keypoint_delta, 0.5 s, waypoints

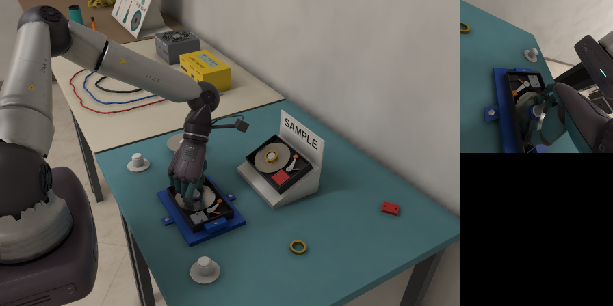R -88 648 732, -4 100 1, -27 0 -96, 24, tips 17 20 107, 17 73 108, 6 44 69, -10 41 60, -22 40 55. Base. Camera 668, 0 58 82, 100 1 0

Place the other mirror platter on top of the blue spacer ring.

R499486500503501504501501496t500500500i500501500m500500505r500499504l500500503 B500500500
